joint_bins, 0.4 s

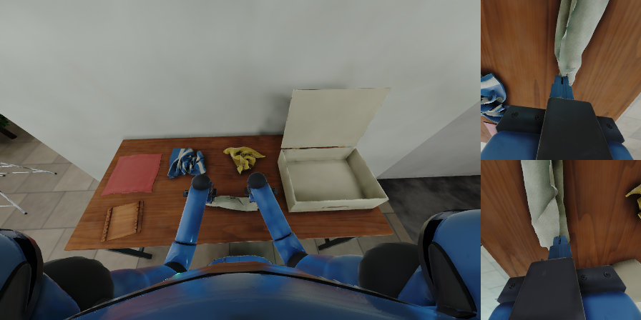R joints -22 1 105 -3 -99 -69, 443 -82 72, 14 0 -99, 99 1 14, 2. L joints -13 -1 106 -2 -97 -81, 450 140 65, 14 0 -99, -99 5 -14, 2. Torso joints 740. Base. Camera 104 -3 858, 60 -2 -80, -4 -100 0

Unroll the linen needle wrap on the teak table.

124 120 142 126 125 131 12 127 121 136 127 130 132 0 128 128 128 128
